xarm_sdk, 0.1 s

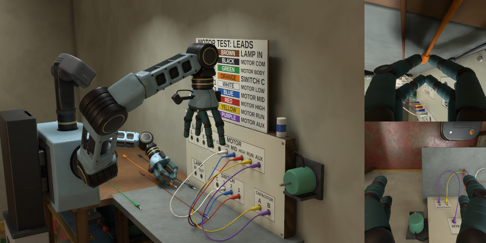R 321 -418 384, 0 0 -100, 0 100 0, 112, tips 19 -66 131, 19 66 131, -19 66 131, -19 -66 131. L 530 224 37, 19 -74 -64, 97 25 0, 8, tips 18 12 130, 19 -12 130, -19 -6 128, -19 7 128. Base. Camera -314 -1515 691, 45 87 -20, 88 -47 -3
right.set_servo_cartesian([320.9, -418.5, 383.6, 180.0, -0.2, -180.0])
right.set_gripper_position(850)
right.move_thumb(18.6, -65.9, 131.1)
right.move_index(18.6, 65.7, 131.2)
right.move_middle(-18.6, 65.7, 131.2)
right.move_ring(-18.6, -65.7, 131.2)
left.set_servo_cartesian([529.8, 223.5, 36.9, -179.7, 49.9, 104.8])
left.set_gripper_position(58)
left.move_thumb(18.2, 11.8, 129.7)
left.move_index(18.6, -12.0, 130.2)
left.move_middle(-18.6, -5.8, 128.1)
left.move_ring(-18.6, 6.7, 128.0)
base.move(0.0, 0.0, 0.0)

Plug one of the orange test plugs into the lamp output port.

right.set_servo_cartesian([320.2, -418.7, 383.6, 179.9, -0.1, -180.0])
left.set_servo_cartesian([528.5, 224.1, 57.3, -179.7, 49.9, 104.7])
left.set_gripper_position(0)
left.move_thumb(18.2, 9.7, 129.7)
left.move_index(18.6, -8.0, 129.1)
left.move_middle(-18.6, -7.7, 129.0)
left.move_ring(-18.6, 7.5, 128.9)
base.move(0.0, -0.1, 0.0)
